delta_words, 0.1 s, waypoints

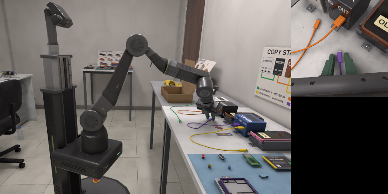R 372 365 924, 39 81 43, 74 0 -67, 22. Base. Camera 382, 1 27 96, 100 -4 0

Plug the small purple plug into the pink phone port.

R right 0 close 22 B500500500
